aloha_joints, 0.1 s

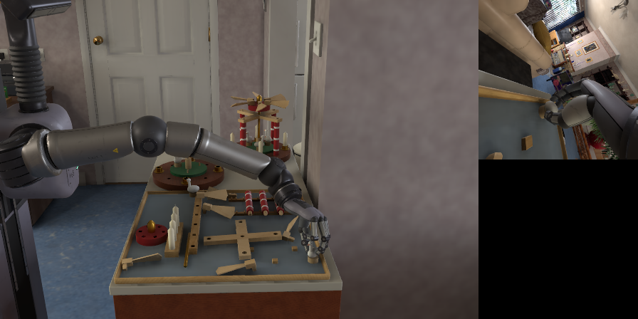R joints 105 -2 12 42 101 58 -94, 704 -226 35, 5 -40 -92, 70 -65 31, 16, tips 13 23 104, 20 53 105, 5 52 106, -8 34 56. Torso joints 665. Base. Camera 516 -1157 598, 2 94 -35, 100 -3 -1
[1.836, -0.027, 0.215, 0.738, 1.765, 1.015, -1.646, 0.20, 0.013, 0.023, 0.104, 0.020, 0.053, 0.105, 0.005, 0.052, 0.106, -0.008, 0.034, 0.056, 0.665, 0.000, 0.000, 0.000]

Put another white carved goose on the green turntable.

[1.836, -0.027, 0.215, 0.738, 1.765, 1.014, -1.646, 0.17, 0.012, 0.022, 0.104, 0.020, 0.049, 0.105, 0.005, 0.052, 0.105, -0.008, 0.034, 0.055, 0.665, 0.000, 0.000, 0.000]
